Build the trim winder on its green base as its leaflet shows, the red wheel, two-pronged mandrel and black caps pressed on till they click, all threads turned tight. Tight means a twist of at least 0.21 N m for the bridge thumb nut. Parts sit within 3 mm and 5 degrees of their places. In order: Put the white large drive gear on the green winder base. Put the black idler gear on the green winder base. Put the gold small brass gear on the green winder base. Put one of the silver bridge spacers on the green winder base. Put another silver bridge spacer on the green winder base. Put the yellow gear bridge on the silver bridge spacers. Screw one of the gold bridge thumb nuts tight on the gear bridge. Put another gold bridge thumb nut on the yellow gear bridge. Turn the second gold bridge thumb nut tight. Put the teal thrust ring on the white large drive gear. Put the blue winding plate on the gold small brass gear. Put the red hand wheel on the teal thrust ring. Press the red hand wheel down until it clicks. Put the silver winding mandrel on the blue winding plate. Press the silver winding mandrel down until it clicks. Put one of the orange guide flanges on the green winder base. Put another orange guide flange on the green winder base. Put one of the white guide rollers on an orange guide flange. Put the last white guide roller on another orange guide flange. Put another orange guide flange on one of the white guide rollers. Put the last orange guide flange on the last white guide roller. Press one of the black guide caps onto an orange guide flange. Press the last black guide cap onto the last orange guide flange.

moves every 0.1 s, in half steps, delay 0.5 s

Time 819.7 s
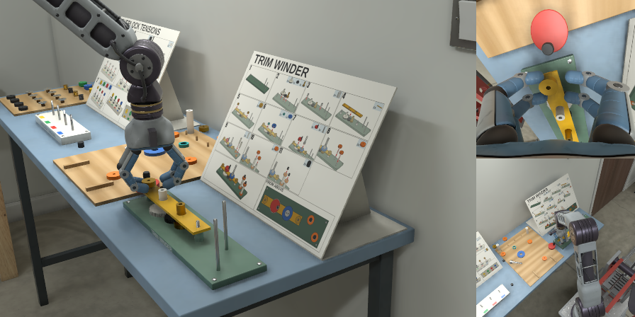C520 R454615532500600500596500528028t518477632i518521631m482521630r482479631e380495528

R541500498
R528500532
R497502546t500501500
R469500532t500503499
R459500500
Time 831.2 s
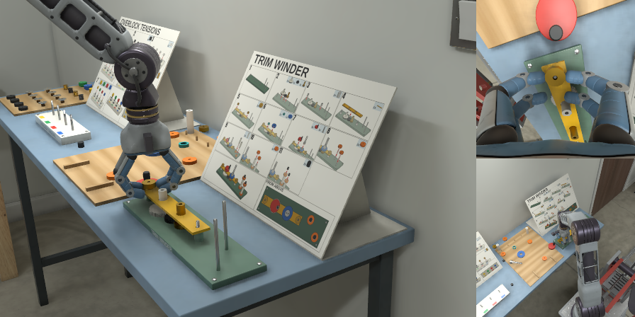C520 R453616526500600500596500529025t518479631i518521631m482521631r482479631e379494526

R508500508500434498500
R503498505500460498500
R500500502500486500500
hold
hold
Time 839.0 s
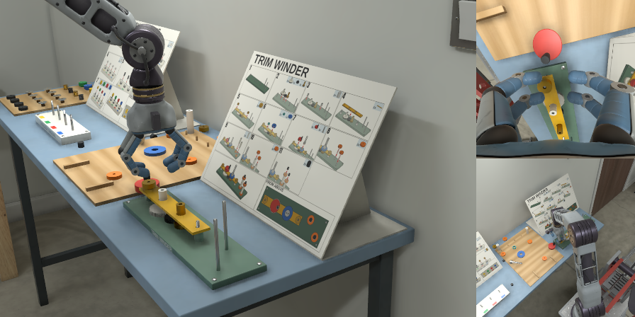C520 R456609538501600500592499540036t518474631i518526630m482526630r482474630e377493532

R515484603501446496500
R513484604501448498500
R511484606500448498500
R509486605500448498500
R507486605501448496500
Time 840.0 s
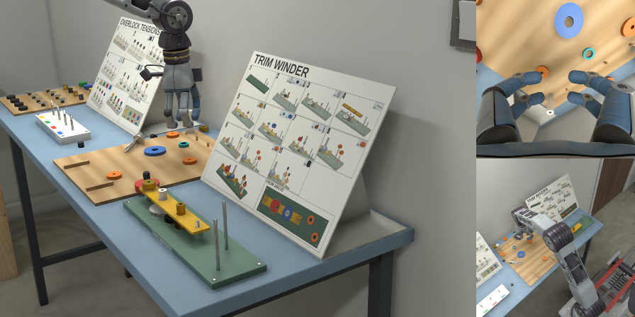C520 R465602595504600502511498599036t518474631i518526630m482526630r482474630e384503556

R504526600501454498500
R503538582501460498500
R504546559501466498500
R502542534500476498500
R502530518500486498500
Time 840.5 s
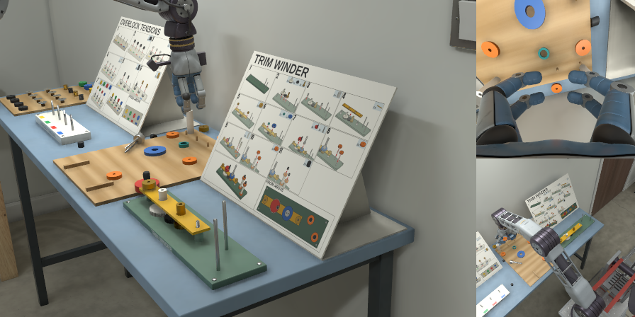C520 R466601623506600503466499594036t518474631i518526630m482526630r482474630e387512571

R501514506501494498500
hold
hold
R502502500500500500500
hold
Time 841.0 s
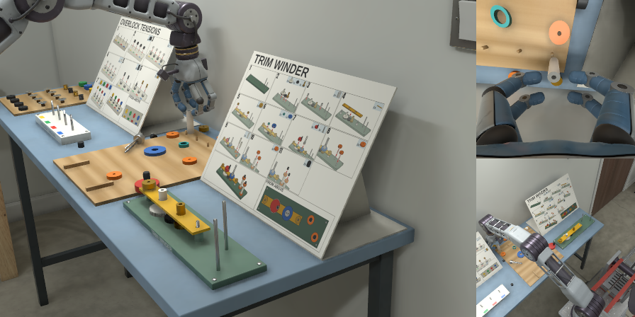C520 R467611643506600505436500577036t518474631i518526630m482526630r482474630e392526582

R500500500m500496502r500504502
Rm500494503r500506503
Rm500494503r500506503
Rm500494503r500506503
Rm500494502r500506502
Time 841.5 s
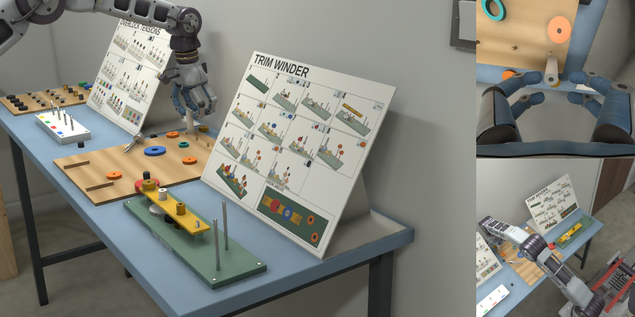C520 R467613644507600506434500575036t518474631i518526630m482526630r482474630e392526583

Rm500494502r500506502
Rm500496502r500504502
Rm500498503r500501503
Rm500500503r500499503
Rm500502503r500498503
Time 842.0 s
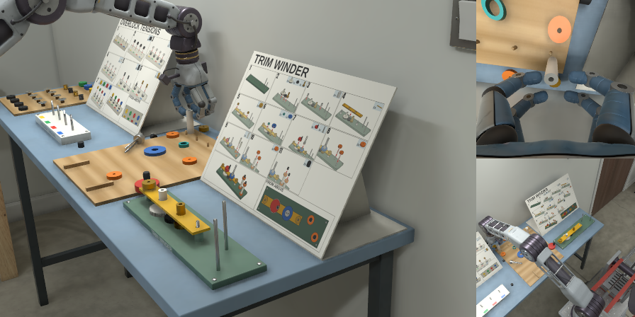C520 R467613644507600506434500575035t518474631i518526630m482520634r482480634e392526583

Rm500503503r500497503
Rm500504503r500497503
Rm500504503r500497503
Rm500496502r500504502
Rm500503503r500496503
Rm500504503r500495503
Rm500507503r500493503
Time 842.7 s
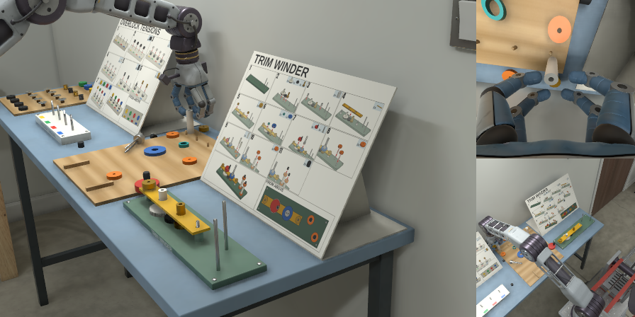C520 R467613644507600506434500575035t518474631i518526630m482517640r482482640e392526583

Rm500506503r500495503
hold
hold
hold
hold
hold
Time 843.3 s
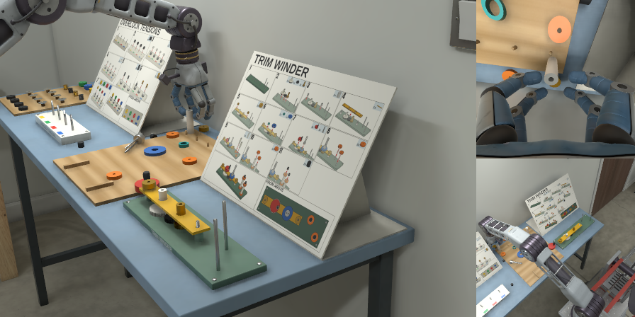C520 R467613644507600506434500575036t518474631i518526630m482522645r482477645e392526583

R503514497
R505528497
R506534499
R504530499
R502524500
R500518500
R500510500
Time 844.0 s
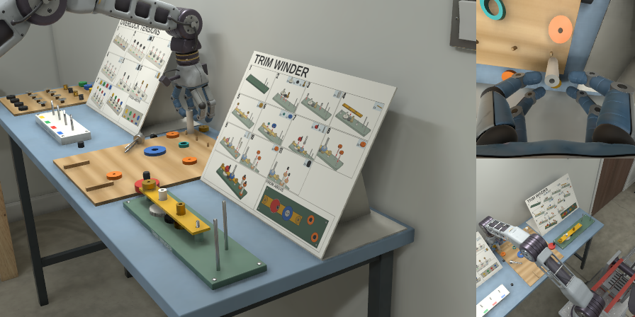C520 R468615643507600506434500575036t518474631i518526630m482526647r482474647e392527583

hold
hold
Rm500492500r500508500
Rm500494501r500507500
Rm500493500r500507500
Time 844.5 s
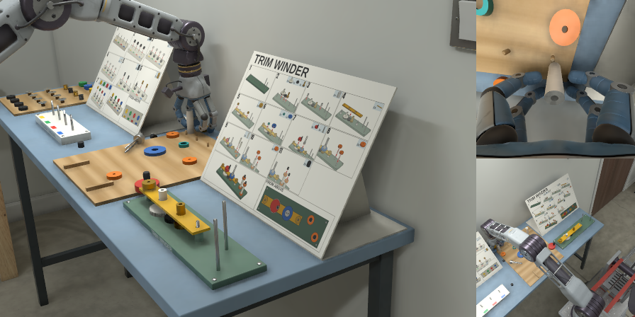C520 R468621643507600506434500575036t518474631i518526630m482526647r482474647e394530584

Rm500492500r500508500
Rm500492499r500508500
Rm500492499
Rm500490498r500509498
Rr500509498
hold
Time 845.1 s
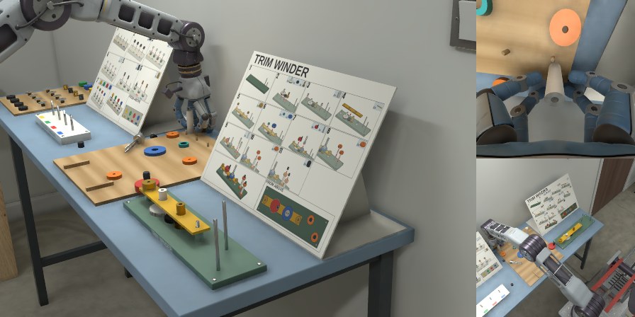C520 R468621643507600506434500575035t518474631i518526630m482520647r482480647e394530584

hold
R500484500
R500466500
R500452500
R500450500
R500458500
R500474500
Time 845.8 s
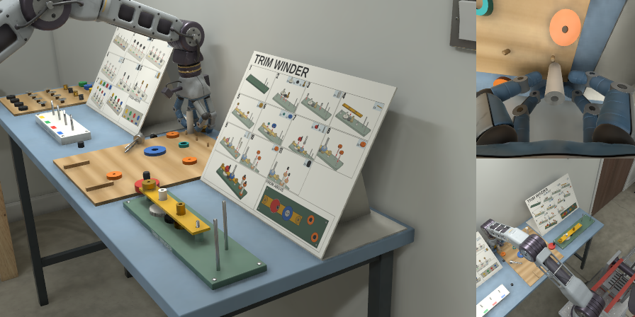C520 R468621643507600506434500575035t518474631i518526630m482519649r482481649e394529584

R500490500
R500496500
hold
hold
R501484494500504500500
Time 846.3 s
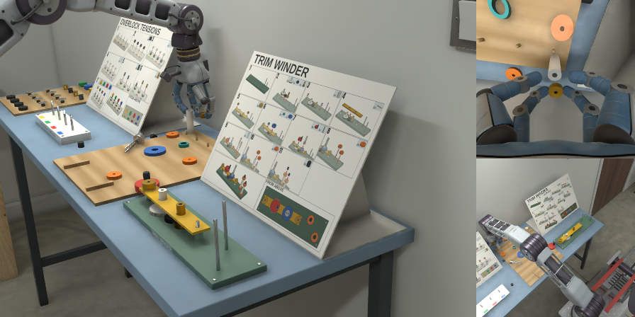C520 R468610643507600506434500575035t518474631i518526630m482519649r482481649e392526582

R500468484500512500500
R502464450500532500500
R503472419500550500500
R504478398500556500500
R505484392499554502500
R506486388499548502500
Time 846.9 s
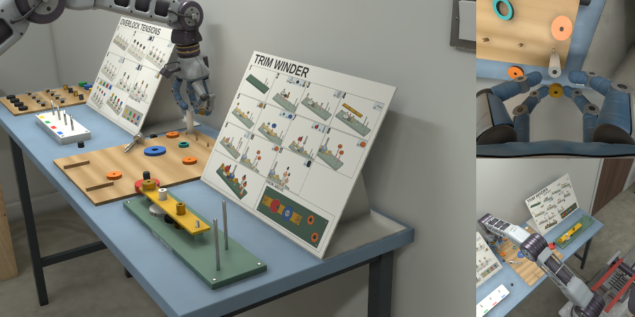C520 R468608643507600506435500576035t518474631i518526630m482519649r482481649e392525582

R504488388500544500500
R504490388500540500500
R504494390498538500500
R504494390498534500500
R504494390498530500500
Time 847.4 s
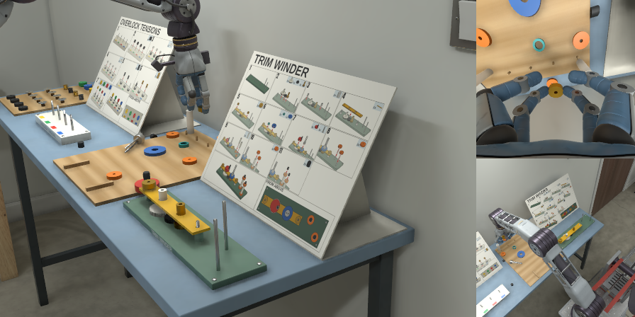C520 R469601621508600503471500596035t518474631i518526630m482519649r482481649e388513570

R506496388500528500500
R504498390500526500500
R504498388498526500500
R504500388498524500500
R506500388500522500500
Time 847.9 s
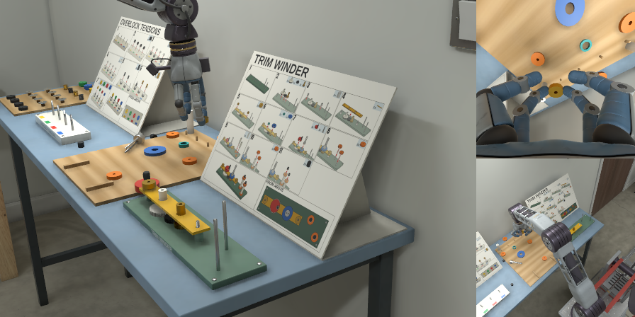C520 R471599591509600500508500600035t518474631i518526630m482519649r482481649e385503555

R506500389500520500500
R504502390498518500500
R504502390498518500500
R504502388498516500500
R504502388498516500500
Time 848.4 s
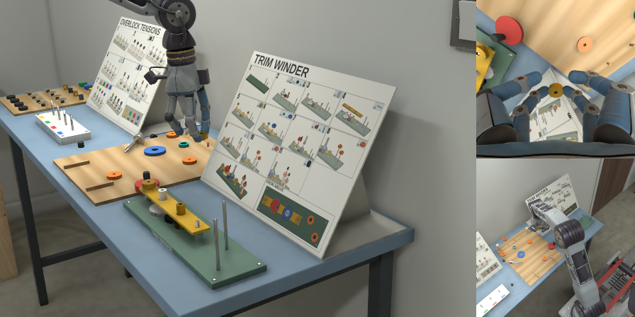C520 R472598561508600498532500595035t518474631i518526630m482519649r482481649e383498542

R504504388500514498500
R506506389500514498500
R506506389498514500500
R505508394498512500500
R502512405500510500500
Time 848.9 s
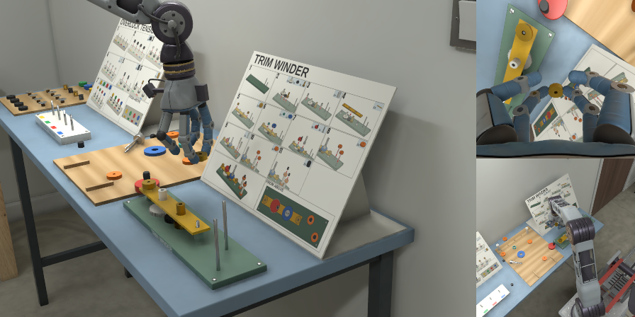C520 R473599531507600496548500588035t518474631i518526630m482519649r482481649e383497529

R502514423500508500500
R502516450498506500500
R502514473
R502508489
hold
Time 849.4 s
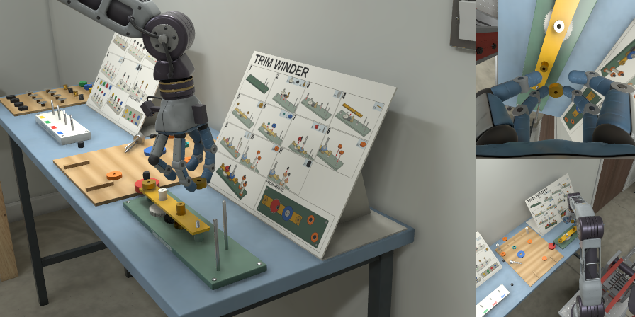C520 R475600501507600495558500581035t518474631i518526630m482519649r482481649e385499517

hold
R500500500
hold
hold
hold
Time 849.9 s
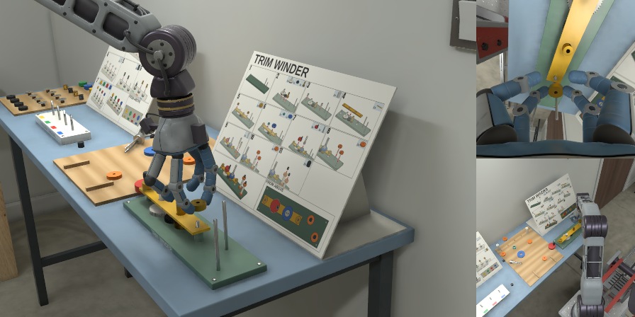C520 R475604489506600495562500579035t518474631i518526630m482519649r482481649e388501512

hold
R497512503498502499500
R493522506496502499500
R495524503
R499518502
R500514500
R500510500
R500506500
hold
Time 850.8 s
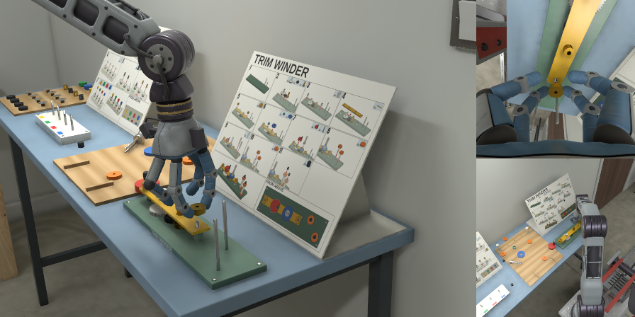C520 R474606489507600493563501578035t518474631i518526630m482519649r482481649e388501512

hold
R500504500
R500510500
hold
hold
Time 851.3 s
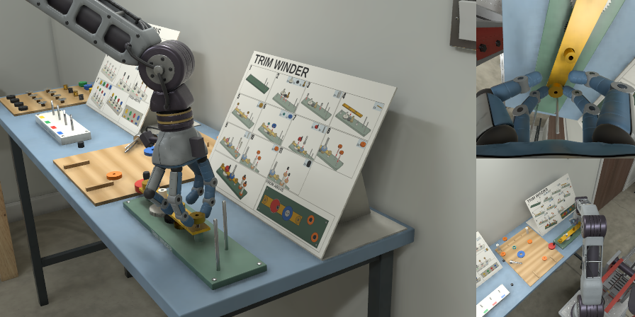C520 R474610489507599492563502578035t518474631i518526630m482519649r482481649e389502512

hold
Rm500506500r500494500
Rm500508500r500492500
hold
Rm500506500r500494500
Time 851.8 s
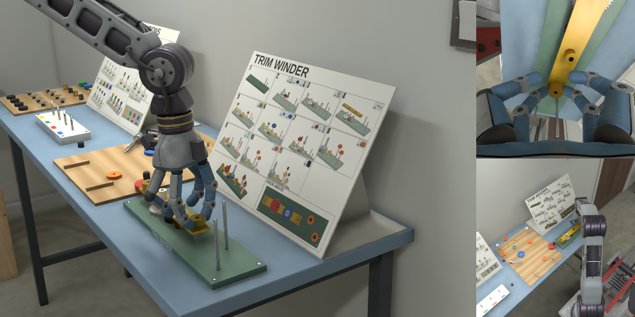C520 R474611489507599492563502578035t518474631i518526630m482519649r482481649e389503512

Rm500501499r500499499
R500500500r500500498
Rm500499498r500501498
hold
hold
R500484500502504500500t500491507m500515495r500486495
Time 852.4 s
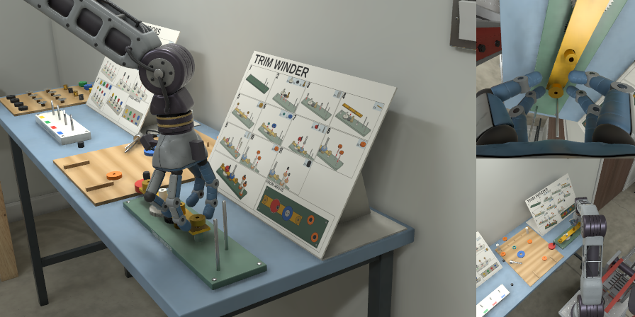C520 R474611489507599492563502578035t518474631i518526630m482527649r482473649e389503512

R503470497502510501500t500492503m500511491r500489490
R515486486508524506500t500498498m500506486r500494486
R526516479513536511500t500504495m500496487r500503487
R520530483512530507500t500505497m500492492r500508492
R508530492507516502500t500504499m500497497r500503497
R501526498502506501500t500498500m500497499r500503499
R502520500t500499500m500498500r500503500
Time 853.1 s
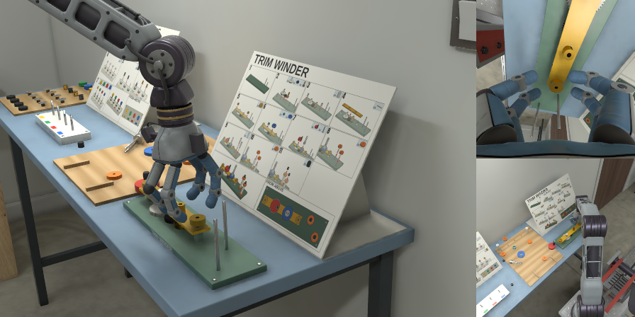C520 R475607489506600494567501574042t518467635i518526630m482535641r482466641e388502512

R500510500t500502500
Rt500505499i500497499m500497499r500503499
R500500500t500502500i500501500m500499500r500501500
Ri500501500
R498500499t500500501i500499501m500499501r500501501
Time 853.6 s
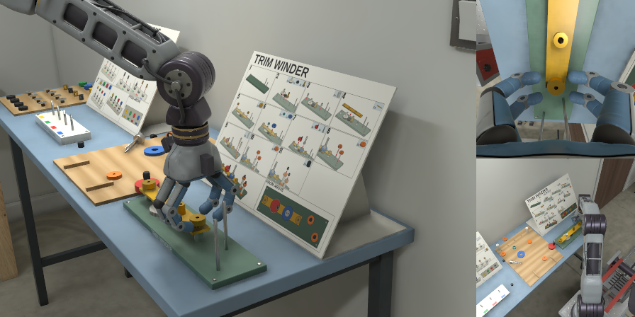C520 R478614486500600500579500561038t518471631i518526630m482528631r482472630e396509508

R485500489t500504500i500496500m500495500r500505500
R481500480t500505500m500495500
R507500480t500502499i500497499m500497499r500503499
R539500491t500506497i500489495m500490495r500510495
R537500516t500511494i500480490m500483491r500517491
R514502542t500512494i500479489m500482490r500518490
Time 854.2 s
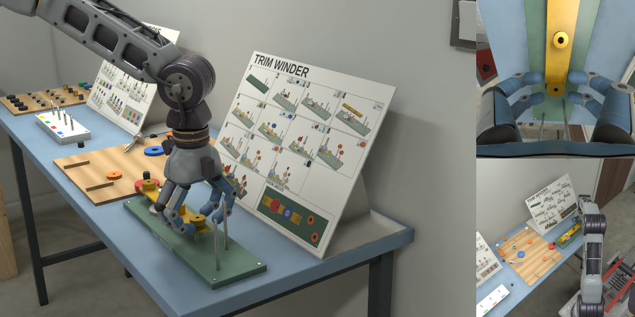C520 R478615486500600500579500561036t518474631i518526630m482526631r482474630e396510508

R481500542t500500501i500505503m500506504r500493504
R462500524t500500502i500513507
R459502493t500496502i500515508r500483510
R471508472r500481509
R512510466t500499500i500502501r500483510
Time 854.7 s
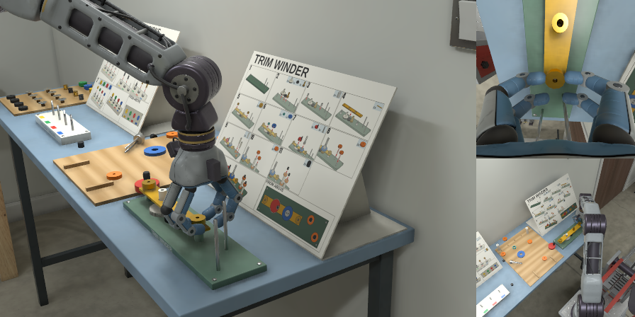C520 R481615484500600500579500561021t518479629i518516628m482515627r482486626e398512507

R539504482r500496502
R538500513i500498500r500503499
R514500542
R481500542
R458500521t500504499r500502499
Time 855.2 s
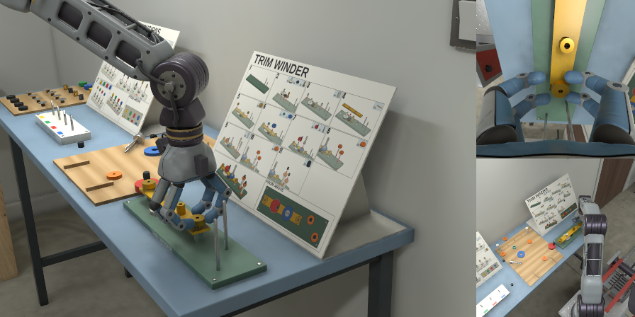C520 R475615485500600500579500561026t518479631i518521630m482523631r482480630e395508507

R461500485
R486500458t500501500
R521502458
R542502479
R538500513
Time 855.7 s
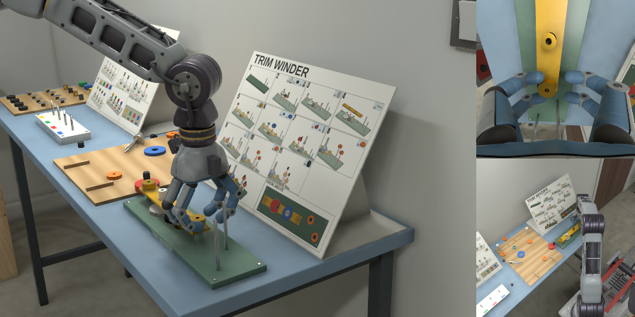C520 R480615489500600500579500561027t518478631i518521631m482521631r482477632e397510509

R514500542
R481500542
R458500521
R461500485t500501499
R486500460
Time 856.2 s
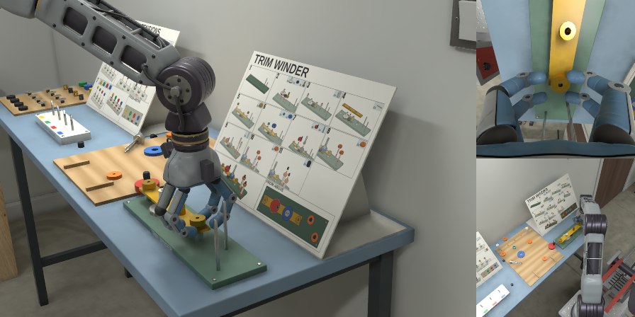C520 R479615483500600500579500561027t518479631i518523631m482521631r482479631e397511506

R521502460
R542502479
R538500513
R514500540
R479500542
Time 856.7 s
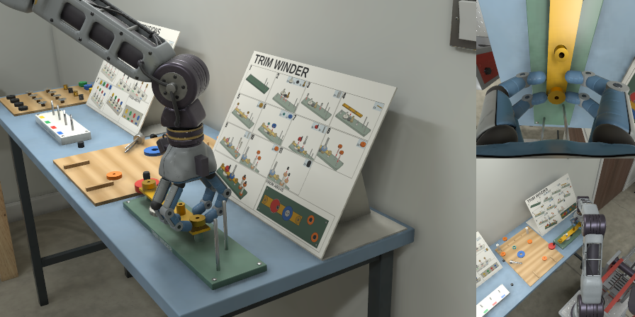C520 R475615488500600500579500561026t518479631i518521631m482523631r482478631e394508509

R458500521t500504499
R461500485
R488500458
R521500460
R541502482t500499500
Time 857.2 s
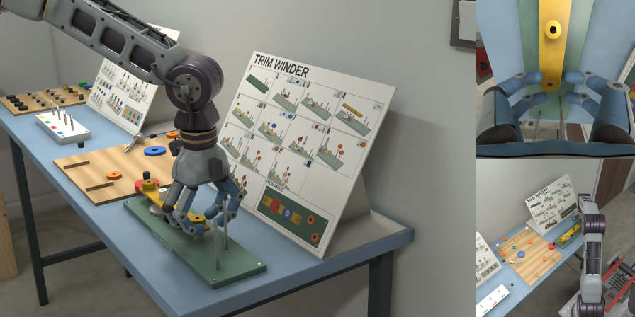C520 R481615487500600500579500561029t518476631i518521631m482521631r482479631e399512508

R538500513
R514500540
R481500540
R458500521t500504499
R461500485
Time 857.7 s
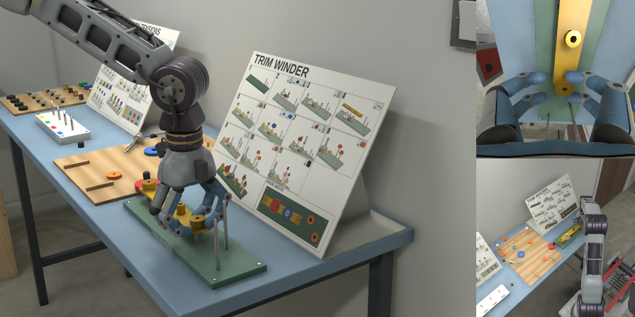C520 R476615484500600501579500561026t518480630i518522631m482522631r482479631e396510506

R486500460t500501500
R521502460
R541502476
R536500487
hold
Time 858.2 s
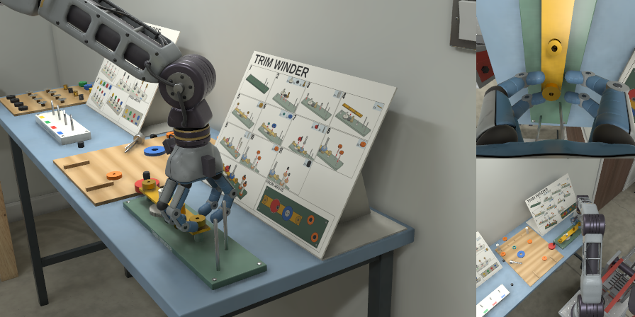C520 R477616489500600500579500561026t518478631i518521631m482521631r482478631e396509509

hold
hold
R504500526
R502500549
R478500544
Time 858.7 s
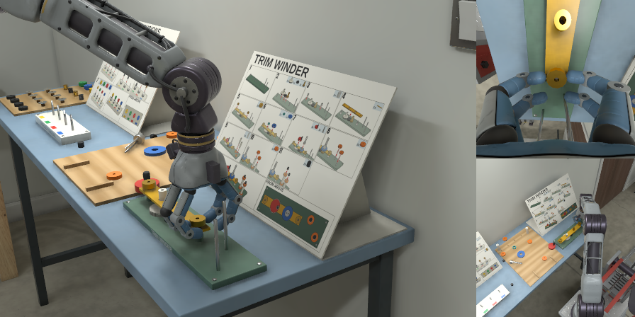C520 R481616482500600500579500561027t518479631i518522631m482521631r482479631e399513506

R458500521
R464500486
R488500460
R519500458
R540500480
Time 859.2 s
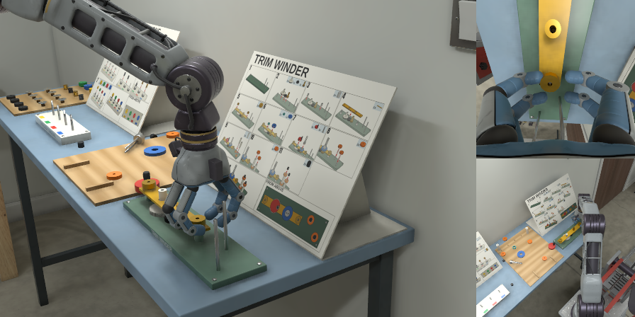C520 R481616487500600500579500561029t518475632i518521631m482521631r482479631e399512508

R538500513
R514502540
R481500542
R460500520
R461500485
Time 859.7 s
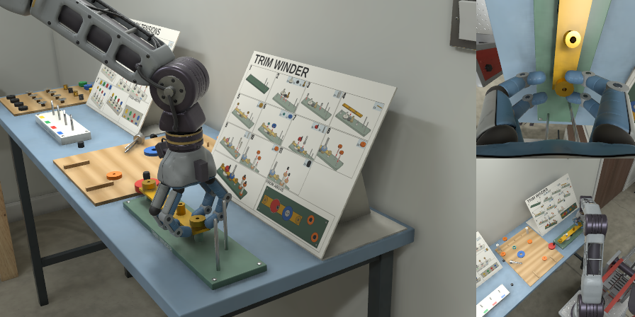C520 R476616484500600501579500561026t518479631i518522631m482522631r482479631e396510506

R486500460
R519500460
R542502479
R538500513
R514502540
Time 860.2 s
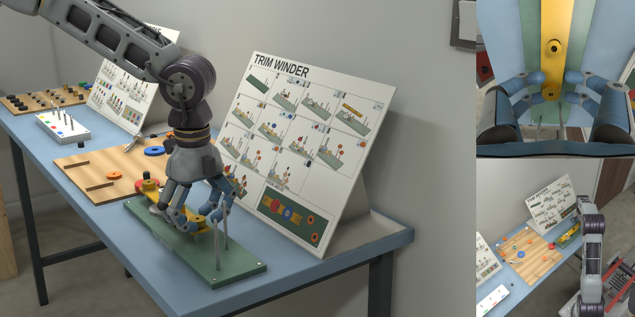C520 R477616489500600500579500561026t518479631i518521631m482521631r482477631e396509509

R481500542
R460500522
R461498485
R486500458
R519500460
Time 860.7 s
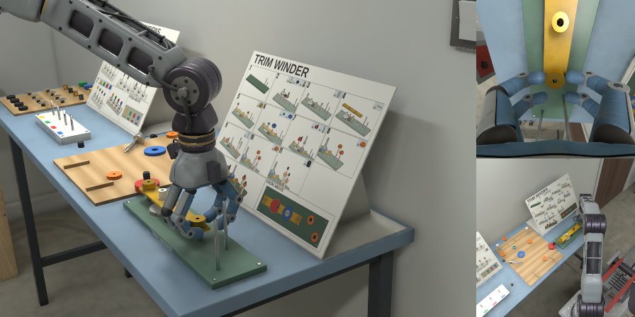C520 R481616484500600500579500561027t518478631i518522631m482521631r482479631e399513507

R541502482
R538500513
R514502540
R481500542
R460500520
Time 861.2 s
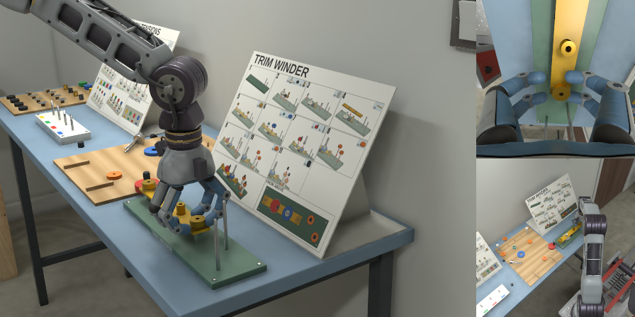C520 R475616485500600500579500561026t518479631i518521631m482525632r482479631e395508507

R461500485
R486500460
R519500460
R542500479
R538500513
